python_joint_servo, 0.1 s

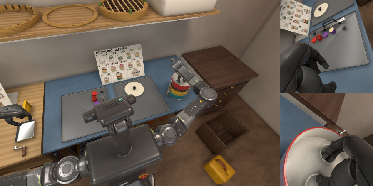R joints 118 73 -117 81 60 -94 99, 447 -625 153, 0 -1 -100, -5 -100 0, 32, tips 15 24 124, 24 71 126, 6 71 125, -10 43 56, -22 41 51. L joints 100 85 -69 89 124 -98 -56, 369 444 272, 0 0 -100, -34 94 0, 18, tips 15 -23 124, 15 -70 125, 6 -44 74, -10 -40 66, -22 -40 59. Torso joints 261. Base. Camera -168 30 985, 57 -26 -78, -36 -93 5
right.servo_j([2.063, 1.281, -2.034, 1.419, 1.052, -1.638, 1.723])
right.gripper.move(0.032)
right.move_thumb(0.015, 0.024, 0.124)
right.move_index(0.024, 0.071, 0.126)
right.move_middle(0.006, 0.071, 0.125)
right.move_ring(-0.010, 0.043, 0.056)
right.move_little(-0.022, 0.041, 0.051)
left.servo_j([1.746, 1.483, -1.212, 1.553, 2.160, -1.711, -0.969])
left.gripper.move(0.018)
left.move_thumb(0.015, -0.023, 0.124)
left.move_index(0.015, -0.070, 0.125)
left.move_middle(0.006, -0.044, 0.074)
left.move_ring(-0.010, -0.040, 0.066)
left.move_little(-0.022, -0.040, 0.059)
torso.move(0.261)
base.move(0.000, 0.000, 0.000)

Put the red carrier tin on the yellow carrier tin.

right.servo_j([2.064, 1.284, -2.033, 1.424, 1.049, -1.637, 1.725])
right.gripper.move(0.018)
right.move_thumb(0.017, 0.046, 0.117)
right.move_index(0.023, 0.059, 0.123)
right.move_middle(0.006, 0.060, 0.121)
right.move_ring(-0.010, 0.043, 0.055)
right.move_little(-0.021, 0.041, 0.051)
left.move_thumb(0.015, -0.023, 0.125)
left.move_middle(0.006, -0.043, 0.074)
left.move_little(-0.021, -0.040, 0.059)
